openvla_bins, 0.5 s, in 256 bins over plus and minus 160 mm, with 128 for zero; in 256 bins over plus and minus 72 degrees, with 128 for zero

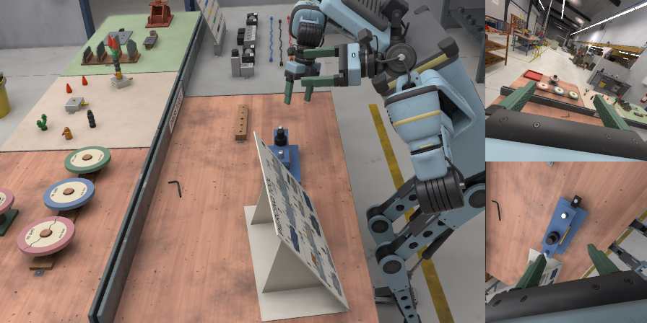R 177 -202 1718, -13 90 41, 78 -17 61, 80. L 152 -221 1252, -98 3 20, 13 -67 73, 110. Base. Camera 1013, -7 -84 -54

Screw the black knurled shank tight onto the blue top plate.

done
